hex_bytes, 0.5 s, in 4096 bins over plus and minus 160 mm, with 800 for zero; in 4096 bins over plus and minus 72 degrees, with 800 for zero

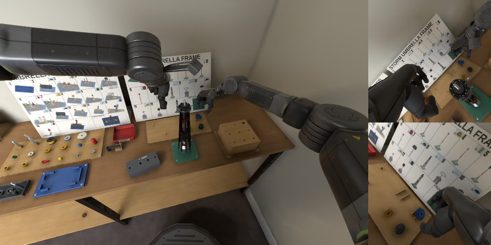R 92 508 549, -15 99 -3, -59 -6 80, 31, tips 15 15 124, 15 78 126, 7 44 74, -10 40 66, -21 39 59. L -64 326 390, -1 100 0, 0 0 -100, 20, tips 16 -22 106, 17 -71 108, 6 -43 74, -10 -40 66, -22 -39 59. Base. Head 1 44. Camera 593, 0 74 67, 100 0 0

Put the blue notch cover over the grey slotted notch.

7C588C9837F2811838AC78008008008008008008008008008008008008008008006C575A8C87FE806A3BCA9800800800800800800800800800800800800800800800800800800800800
